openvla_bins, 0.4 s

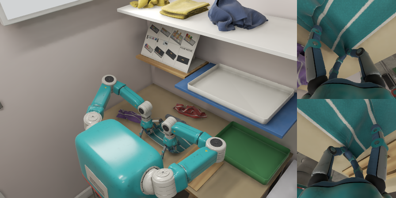R 134 311 1466, 9 80 59, 68 39 -62, 0, tips 0 -6 122, 75 0 122, 0 4 119, -75 0 122. L -2 226 1598, 9 80 59, 68 39 -62, 0, tips 0 3 120, 75 0 122, 0 -9 120, -77 0 121. Base. Camera 1153, -8 -80 -59

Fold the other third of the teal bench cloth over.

135 108 124 128 128 128 0 128 128 128 128 128 128 128 128 128 128 128 128 135 109 122 128 128 128 0 128 128 128 128 128 128 128 128 128 129 128 128 128 128 128
